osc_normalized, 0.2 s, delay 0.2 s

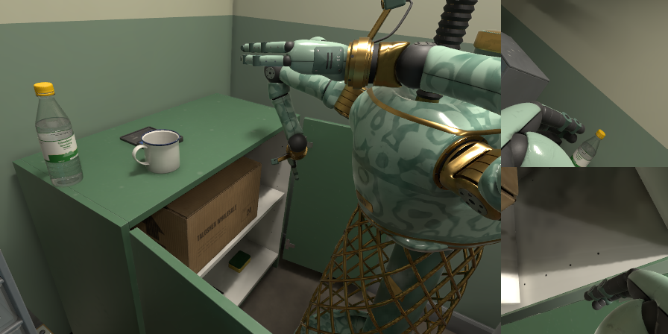R 89 -425 213, -30 -10 -95, -17 -97 16, 81, tips 13 -10 103, 18 89 104, 3 90 105. L 349 -24 671, 30 -95 -11, -95 -30 1, 81, tips 13 10 103, 18 -89 104, 3 -89 105. Camera 522 450 749, -26 -83 -49, -96 26 6

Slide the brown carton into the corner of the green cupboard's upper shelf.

[0.067, -0.016, -0.124, -0.055, -0.220, 0.046, -1.00, 0.000, 0.000, 0.000, 0.000, 0.000, 0.000, 0.000, 0.000, 0.000, 0.000, 0.000, 0.000, 0.000, 0.000, 0.000, -1.00, 0.000, 0.000, 0.000, 0.000, 0.000, 0.000, 0.000, 0.000, 0.000]
